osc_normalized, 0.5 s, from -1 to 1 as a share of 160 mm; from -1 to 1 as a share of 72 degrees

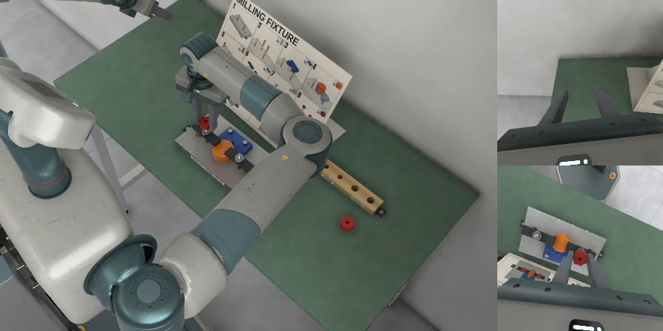R 486 197 962, 0 0 -100, -36 93 0, 34. L 605 583 1003, 62 18 -77, 28 -96 0, 60. Camera 3 -549 2124, 35 41 -84, 78 -63 2

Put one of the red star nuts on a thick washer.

[0.001, -0.001, -0.064, 0.000, 0.000, 0.000, 0.62, 0.000, 0.000, 0.000, 0.000, 0.000, 0.000, 0.06]
